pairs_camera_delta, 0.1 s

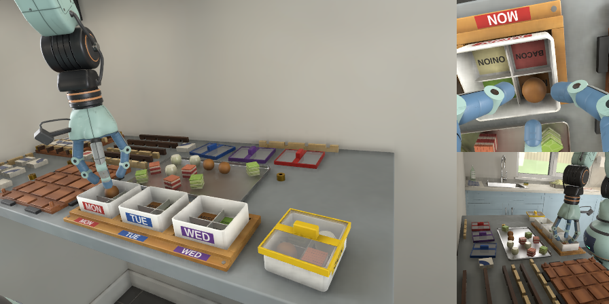R -253 52 598, 11 94 33, -38 -27 89, 41, tips 0 -28 147, 24 14 146, -24 14 147. Base. Camera 1146, -11 -93 -34

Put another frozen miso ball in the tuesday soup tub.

position x=+20 y=-3 z=-5 rotation rx=-1.5 ry=+3.5 rz=-9.1 grip=-1 thumb thumb_x=+0 thumb_y=+0 thumb_z=+0 index index_x=+0 index_y=+1 index_z=+0 middle middle_x=+0 middle_y=+0 middle_z=+0 | base forward=+0 left=+0 turn_left=+0.0
